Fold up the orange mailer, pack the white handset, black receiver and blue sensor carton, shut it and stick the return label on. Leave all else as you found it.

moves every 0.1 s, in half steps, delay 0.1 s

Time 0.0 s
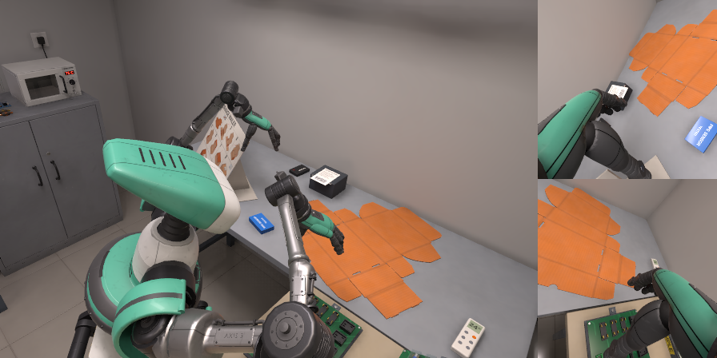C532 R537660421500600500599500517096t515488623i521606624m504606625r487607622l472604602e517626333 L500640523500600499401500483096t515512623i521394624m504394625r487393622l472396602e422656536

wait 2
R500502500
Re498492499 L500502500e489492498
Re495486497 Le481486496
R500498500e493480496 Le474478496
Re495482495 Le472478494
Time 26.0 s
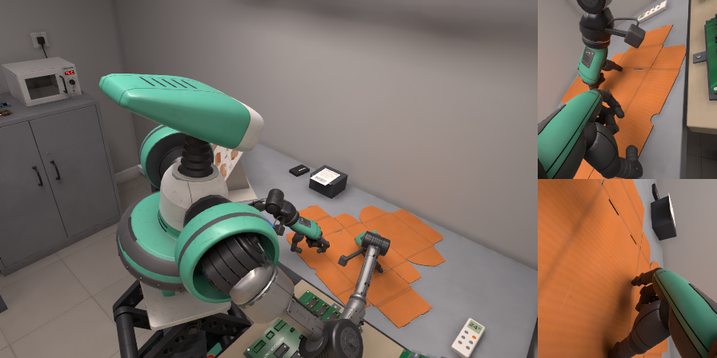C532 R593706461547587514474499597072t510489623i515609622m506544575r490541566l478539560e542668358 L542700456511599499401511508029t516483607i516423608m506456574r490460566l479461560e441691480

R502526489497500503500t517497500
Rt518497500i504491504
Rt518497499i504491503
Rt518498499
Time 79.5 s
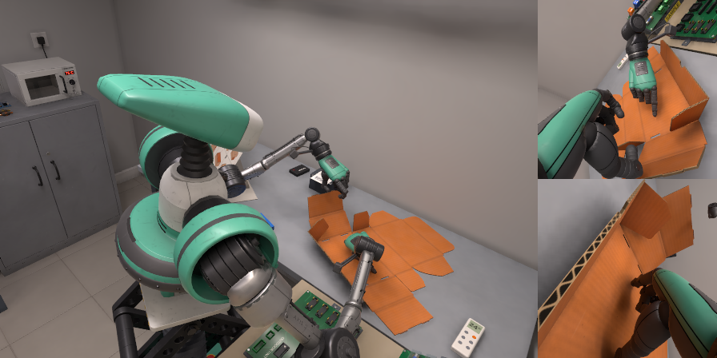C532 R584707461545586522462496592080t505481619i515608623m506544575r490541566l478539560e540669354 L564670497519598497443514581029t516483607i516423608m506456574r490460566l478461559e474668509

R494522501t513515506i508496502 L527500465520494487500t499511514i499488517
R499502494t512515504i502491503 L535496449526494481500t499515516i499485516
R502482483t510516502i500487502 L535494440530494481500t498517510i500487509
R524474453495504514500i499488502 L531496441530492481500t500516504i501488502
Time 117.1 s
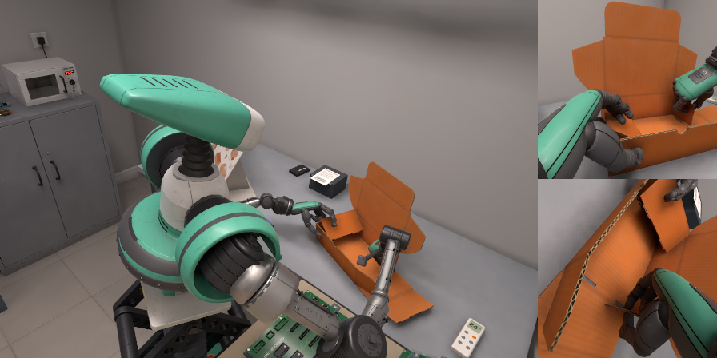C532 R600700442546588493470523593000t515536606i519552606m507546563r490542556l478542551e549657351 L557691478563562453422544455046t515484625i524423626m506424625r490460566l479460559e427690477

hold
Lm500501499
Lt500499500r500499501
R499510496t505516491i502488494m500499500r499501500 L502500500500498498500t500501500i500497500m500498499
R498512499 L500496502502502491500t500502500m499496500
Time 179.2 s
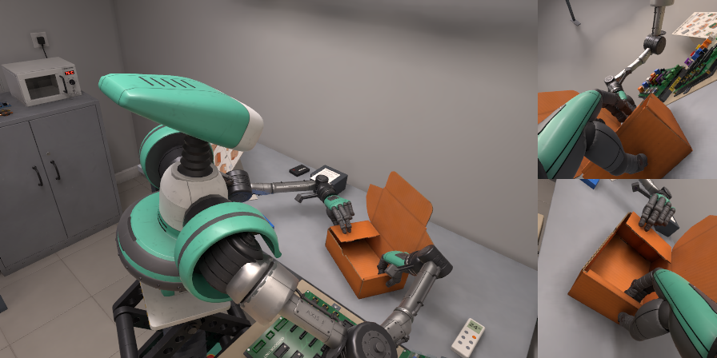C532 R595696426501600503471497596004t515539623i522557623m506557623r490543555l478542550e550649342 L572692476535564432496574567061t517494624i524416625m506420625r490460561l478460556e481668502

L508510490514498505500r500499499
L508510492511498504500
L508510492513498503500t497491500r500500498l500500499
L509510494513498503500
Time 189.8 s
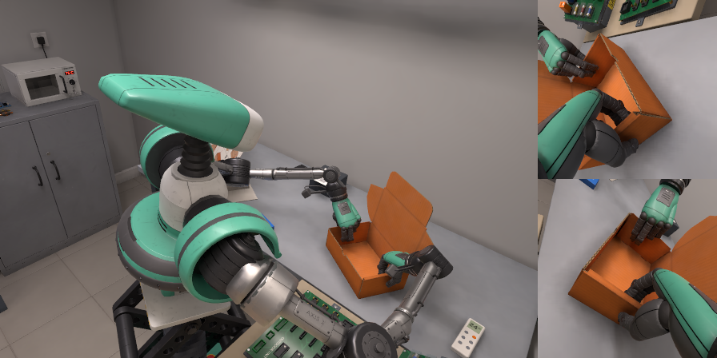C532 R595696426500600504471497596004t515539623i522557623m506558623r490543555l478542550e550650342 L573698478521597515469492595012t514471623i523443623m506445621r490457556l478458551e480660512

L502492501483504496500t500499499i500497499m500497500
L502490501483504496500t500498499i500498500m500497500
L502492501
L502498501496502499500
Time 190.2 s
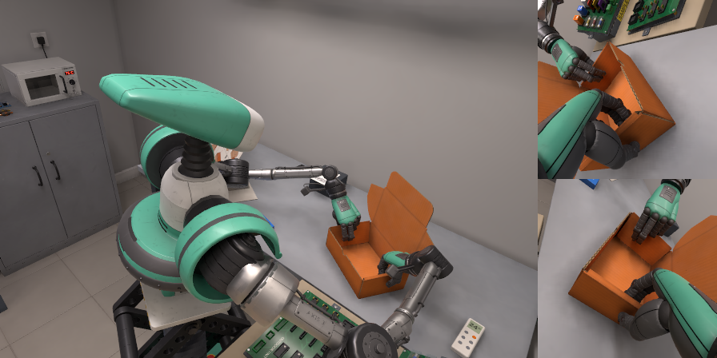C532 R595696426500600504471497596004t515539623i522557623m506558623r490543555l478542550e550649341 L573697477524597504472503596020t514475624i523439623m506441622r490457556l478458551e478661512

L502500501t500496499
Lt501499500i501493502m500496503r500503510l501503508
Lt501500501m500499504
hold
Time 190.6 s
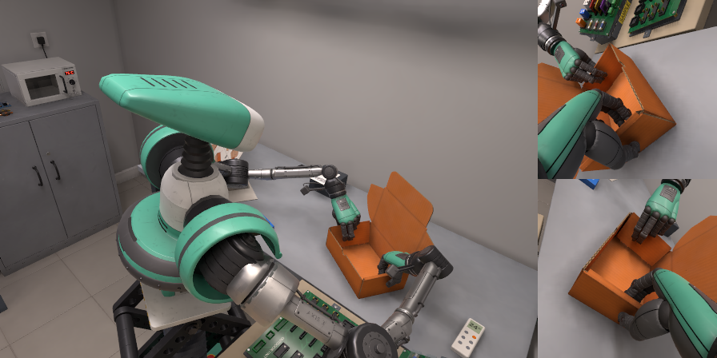C532 R595696426500600504471497596004t515539623i522557623m506558623r490543555l478542550e550649341 L573696477524597503472504596023t515475624i523435624m506438623r490459560l479460555e478662512

Lt501494499i500501500m500500499
Lt501481495i499508498m499506496r500499498l500499499
Lt503471490i498513497m499511494r500500497l501500497
Lt503471489i498513496m499513494
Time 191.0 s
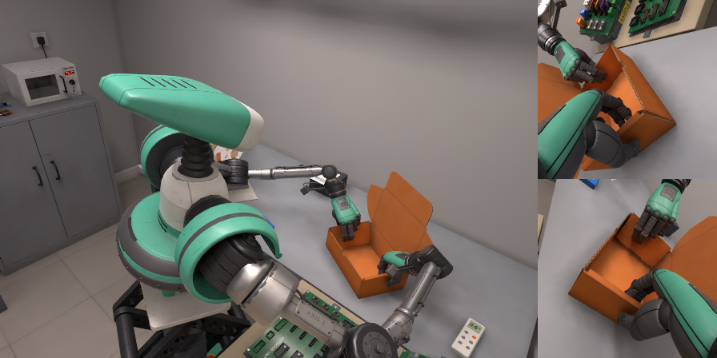C532 R595696426501600504471497596004t515539623i522557623m506558623r490543555l478542550e550649342 L573696478524597504472503596019t515472624i523436624m506439623r490459564l479461559e478662513

Lt503473490m500510496r500500497l501499497
Li499508498m500510496r500500497l501500497
hold
Lt503475490r500499497l500500498
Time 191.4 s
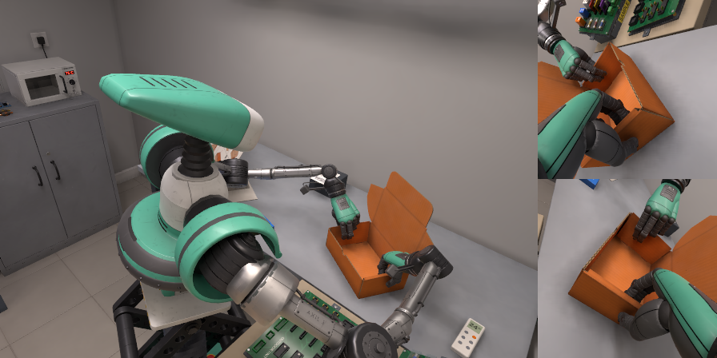C532 R595696426500600504471497596004t515539623i522557623m506558623r490543555l478542550e550649341 L573697478524597504472503596011t515468623i522442623m506443623r490460561l479461555e478661513

Lt503474490i500506498r500499497l500500498
hold
Lr500499498l500499498
Lm499509495
hold
L504504493500500500500r500499499l500499499
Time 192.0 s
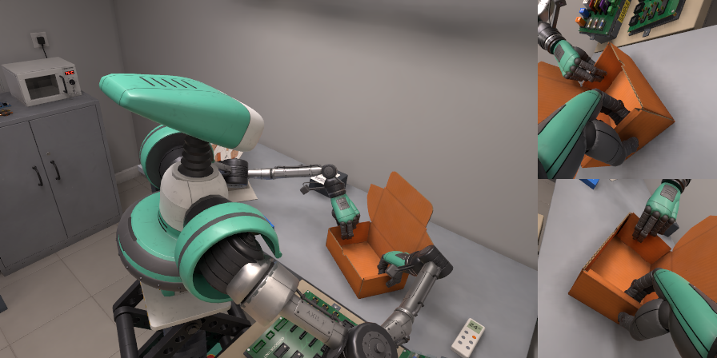C532 R595696426501600504471497596004t515539623i522557623m506558623r490543555l478542550e550649341 L573697478524597504472503596011t515468623i523442624m507443623r490458557l479460552e478661513

L504510493504500501500
L504514493509498502500t502474490
L504520491511498504500r499499499l500499500
L504526491512498506500i499505498m499509495
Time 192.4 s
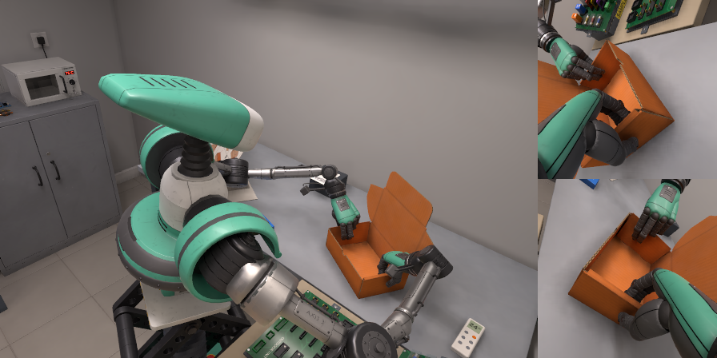C532 R595696426501600504471497596004t515539623i522557623m506558623r490543555l478542550e550649342 L573697479524597508471499596010t515468623i523442623m506443622r490458556l478459551e478661513

L504532493512498506500
L506536492509498504500t504474490i499506498m499506498
L504536493
L504536493
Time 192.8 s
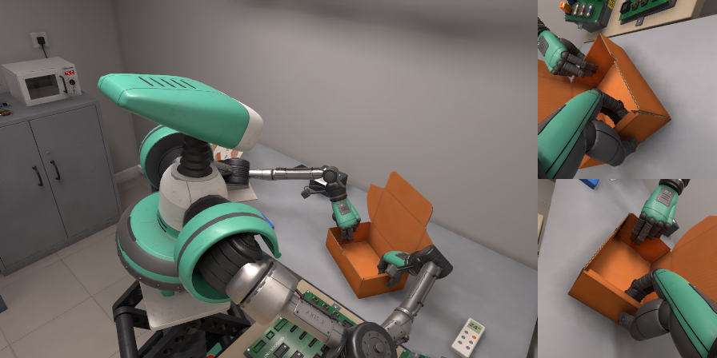C532 R595696426501600504471497596004t515539623i522557623m506558623r490543555l478542550e550649342 L573699478522596516469492595008t513468623i522445622m506445621r489457555l478458551e479661512

L504540493
L503540493
L503538495
hold
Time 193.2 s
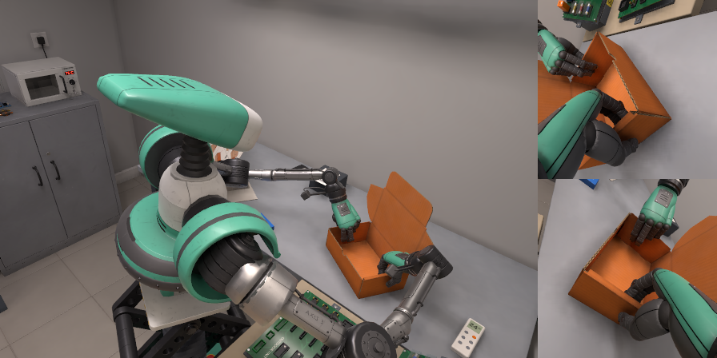C532 R595696426501600504471497596004t515539623i522557623m506558623r490543555l478542550e550649342 L573700478523596516469491595007t514468623i522446622m505447621r489457554l478458551e479661512

Lt504473489
hold
hold
L503540495
L501544496
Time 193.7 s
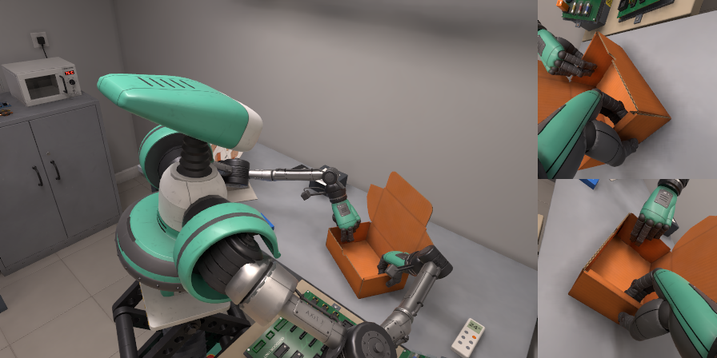C532 R595696426501600504471497596004t515539623i522557623m506558623r490543555l478542550e550650342 L573700478523596517469491595007t514469623i522446622m505447621r489457554l478458551e479661512

L501548498
L501548498
L501548498
hold
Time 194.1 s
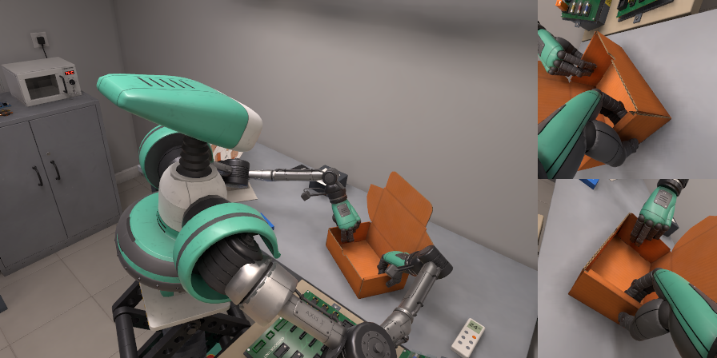C532 R595696426501600504471497596004t514539623i522558623m506558623r490543556l478542550e550650342 L574700478523596517469491595007t514469623i522447622m505448620r489457553l478458551e479661512

Lt504472489
hold
hold
R499532502499500504500t503522491i500493498m500492497
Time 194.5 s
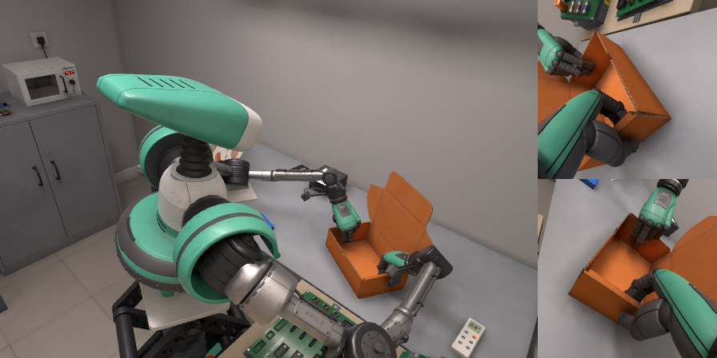C532 R595696426501600504471497596004t514539623i522558623m506558623r490543556l478542550e550650342 L574700478523596518469490595006t514469623i522448621m505449620r489457553l477458551e480661512

R499542504501500506500t503519492i500494498m500494497
R499548504t503518493i500495498
R499554504t503517494i499497499m500496498
R499558502t502516494
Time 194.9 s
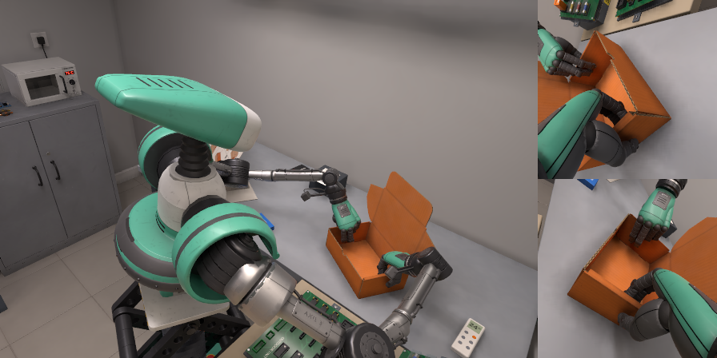C532 R595697427501600506471495596004t515537623i523556623m506557623r490544555l478542550e550650342 L574700478523596518469490595006t514469623i522448621m505449620r489457553l477458551e480661512

R498562500t502517494m500497499
R498566500i500499500m500498500
R498570500t502517495
R498572500
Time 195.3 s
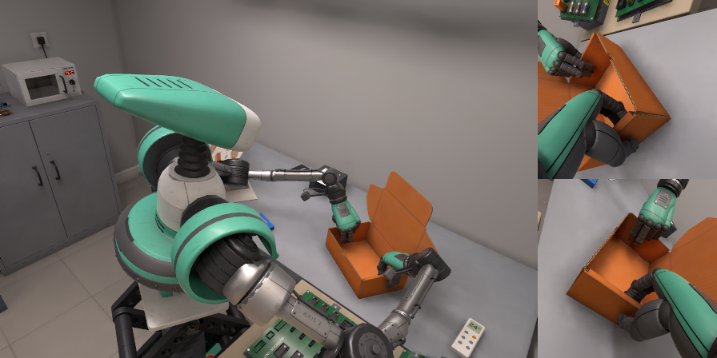C532 R595697427503600507471494596005t515535624i522556623m506556622r490543554l478542550e549651342 L573700478523596518469490595006t514469623i522448621m505449620r489457553l477458551e480661512

R513508503499500502500 L513508503500500502500
hold
Rt501517494 L513510503
R499510504t501515494i500497499m500497498 Lt503475490m500503498
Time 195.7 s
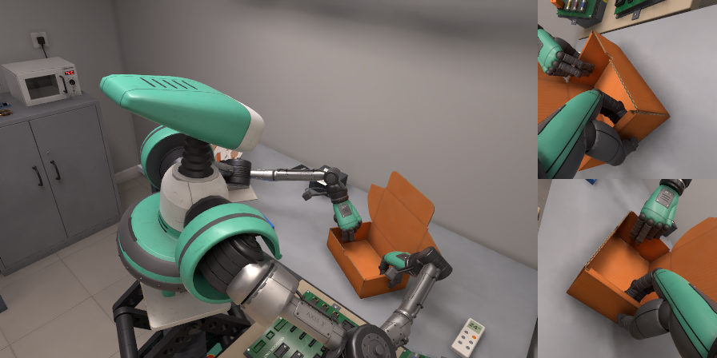C532 R597697427504600506471495596006t516536624i523557624m506557623r490543554l478542550e549651341 L575700479523595520469488594006t515467623i522446622m505447621r489457554l478458551e480661512

Lr500500502
Ri500498499 Lm500504498
Lt502487496i500502499m500502499r500500501
Lt500499500i500500501m500500501r500500501
Lt500501500i500499500m500499500r500500501
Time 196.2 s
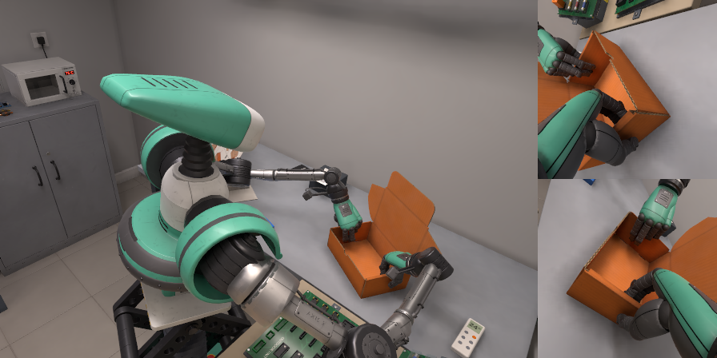C532 R597697427503600506471495596006t515536624i523557623m506557623r490543555l478542550e550650342 L575700479523595520469488594006t515468623i522446622m506447621r490457554l478458551e480660512

Lt500501500i500498500m500498500r500500501
Rt502515495 Lt500501500i500497500m500497500r500500501
Lt500501499i500497500m500497500r500500501
Lt501500499i500498500
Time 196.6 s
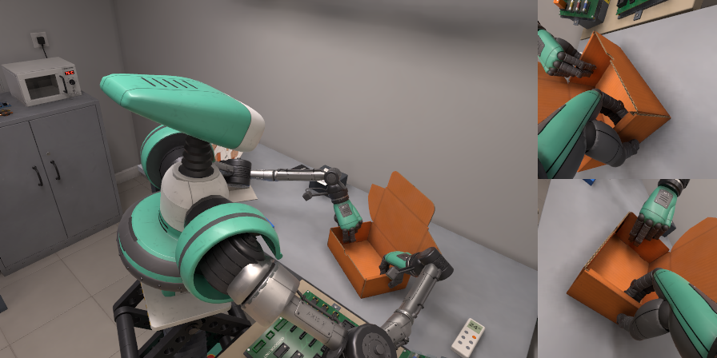C532 R597697427503600506471495596006t515536624i523557623m506557623r490543555l478542550e550650342 L575700478523596518469489595012t514471624i522444622m506445621r490457554l478458551e480661512

Li500499500m500498500
L500506502495500503500i500499500
L504500501485502508500
L507494503479502509500t501497500i501494502m501495503r500503512l501503508
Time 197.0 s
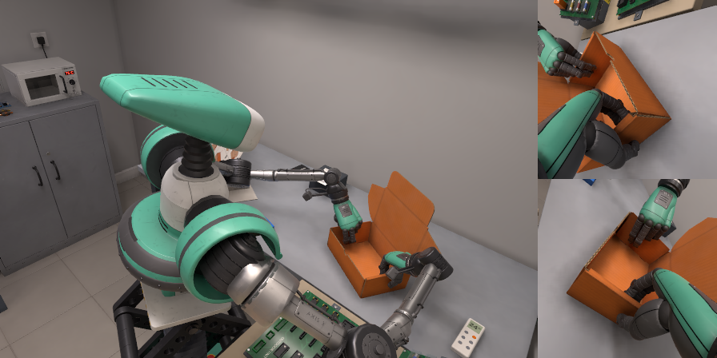C532 R597697427503600506471495596006t515536624i523557623m506557623r490543555l478542550e550650342 L575700478523596517469490595016t514473623i522441623m506442621r490457554l478458551e480661512

L509490502478502509500t501491499i501497501m501498502r500503510l501503507
L506490501481500508500t501484497i500502500m500502500r500502506l501501503
Lt501481496i499507499m500506498r500499499l501499498
Lt501483496i499504500
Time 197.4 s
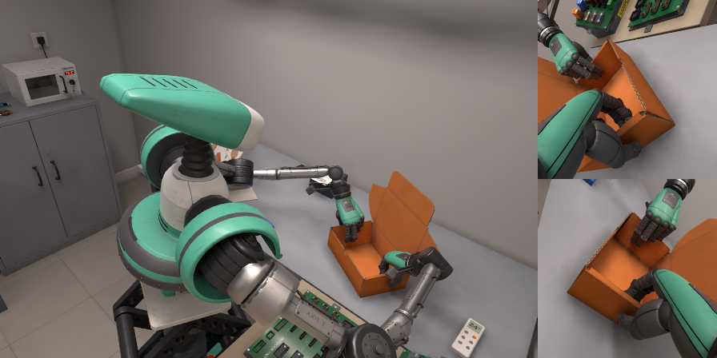C532 R597697428503600506471495596005t516536624i523557623m506557623r490543555l478542550e550650342 L576698478517598504470501595022t515475624i523437624m506439624r490459562l478461557e483660510

Lt501487497i500499501m500501500l501499498
Lt502479494i500501500m499503499r500500498l500499498
Lt503470489i499507497m499507497r500500498
Lt503468488i499509496m499509496r500499498l500500498
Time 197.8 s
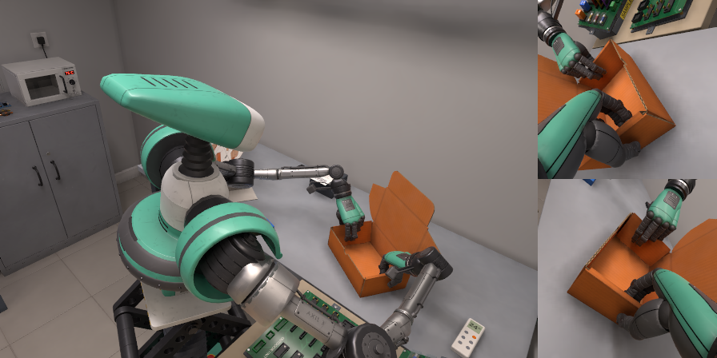C532 R597697428503600506471495596005t516536624i523557623m506557623r490543555l478542550e550650342 L576698478516599503470502595018t515474625i523440624m506442623r490458559l479459554e483660510

Lt503467487i499510496m500510495r500500498l500500498
Rt502515495 Li500506499m500508497
Ll500499499
Lt502470488
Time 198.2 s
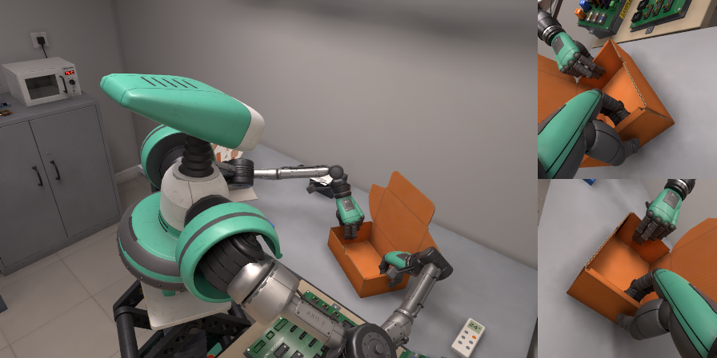C532 R597697428503600506471495596006t515536624i523557623m506557623r490543555l478542550e550650342 L576698479516599504470501595009t516470624i523446622m506446622r490456556l478459552e483660510

Lm499507496
Li499504498
Lt501470488
Rt503515494
L504502493
L505510495
L503518495
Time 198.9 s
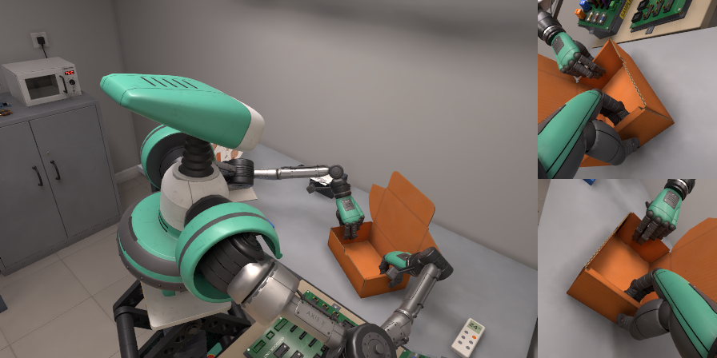C532 R597697427503600506471495596006t516536624i523557623m506557623r490543555l478542550e550650342 L576698479516599504470502595008t516469624i523446623m505446622r490457556l478458551e483660510

L503526495
Rt503515495 L503532495
L501538496t503471488i499505498m500506497
L501546496
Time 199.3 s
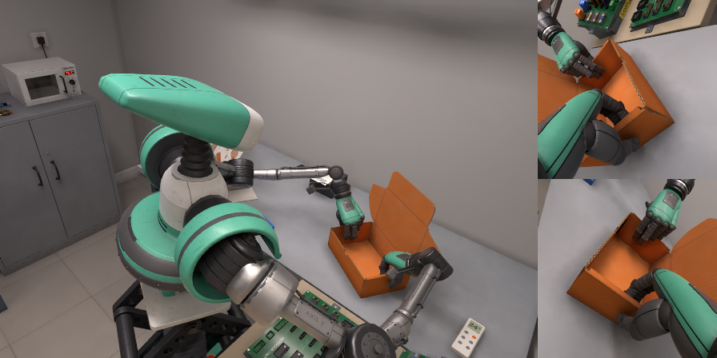C532 R597697427504600506471495596006t516536624i523557623m506557623r490543555l478542550e550650342 L576698479517598504470501595008t516469624i523446623m505447622r490456555l478458551e483660510

L501550498
L501554498r500500501
L500556498
L500556500
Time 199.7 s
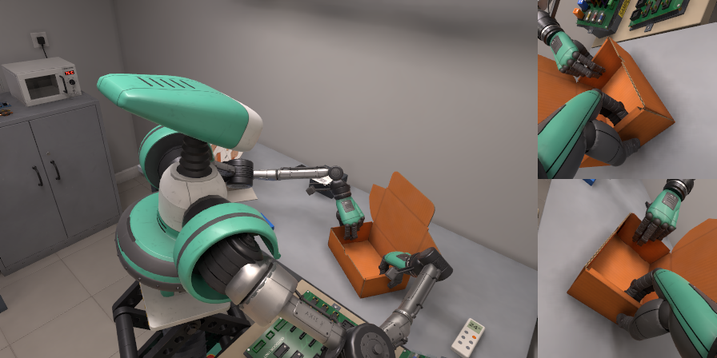C532 R597697427503600506471495596006t516536624i523557623m506557623r490543555l478542550e550650342 L576699479518598505470501596007t516470624i522448622m505449621r490457554l478458551e483660510

hold
L500556500493500506500
hold
R507506503500500500500 L507506503500500500500
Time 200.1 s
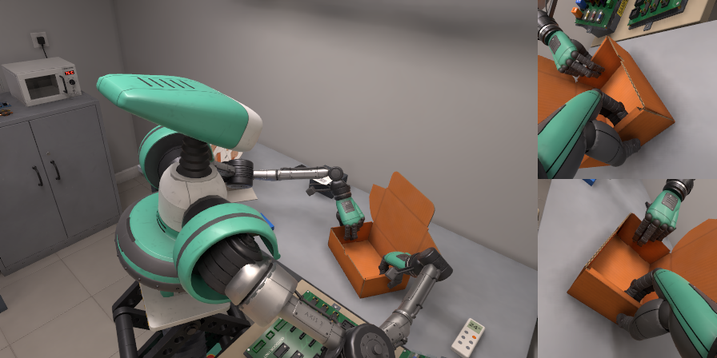C532 R597697427503600506471495596006t516536624i523557623m506557623r490543555l478542550e550651342 L576699479519598506471500596007t517471624i522449621m505450620r489457554l478458551e483660509

Ri499497499
hold
Li499505498
hold
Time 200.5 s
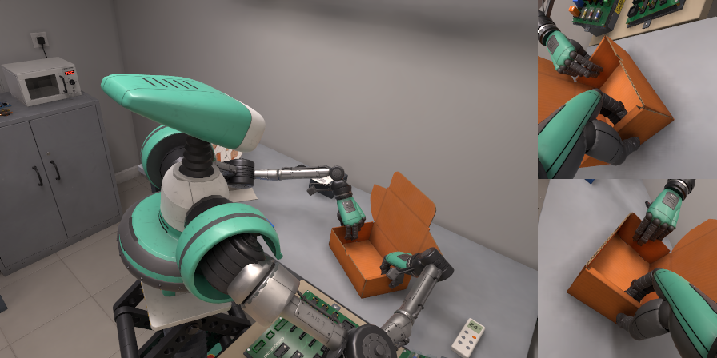C532 R598697427504600506471495596005t516536624i523557623m506557623r490543555l478542550e549650341 L577699479519598508471498596006t517468624i522447622m505448621r490456555l478458551e483660510

Lm500505497
L503512497497500505500
L503516495500500510500
Rt502514495 L503522495505498511500
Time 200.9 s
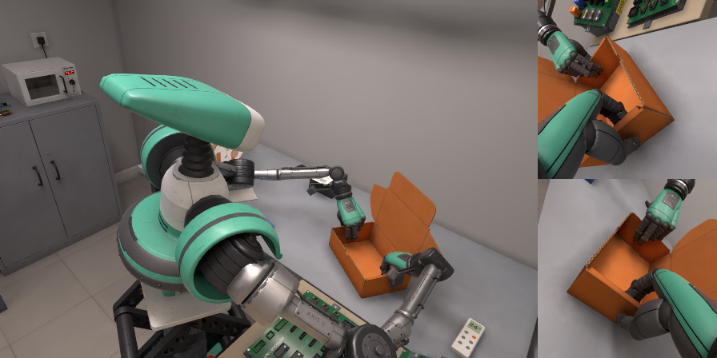C532 R598697427504600506471495596005t516536624i522557623m506557623r490543555l478542550e549650341 L577699479519598507471498596006t517469624i522448622m505448621r490456555l478458551e483659510

L504526493511496510500
L504530493514496509500i500503498m500504498
L503534493517496510500
L503534493514498509500
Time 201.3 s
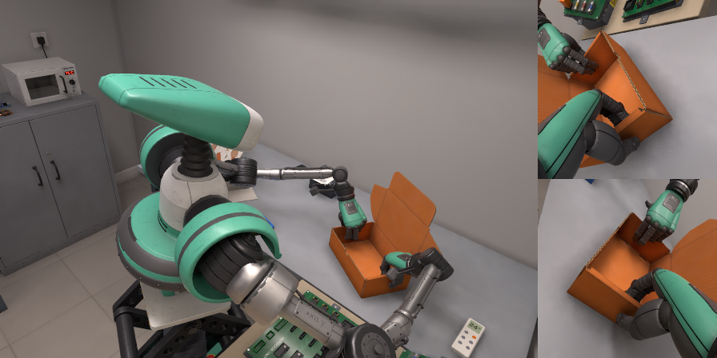C532 R597697427504600506471495596005t516536624i522557623m506557623r490543555l478542550e549650342 L577699479514598515470489595004t516468624i522449622m505449620r490457554l478458551e486658508

L503534493512498507500
hold
hold
L501528496499500504500
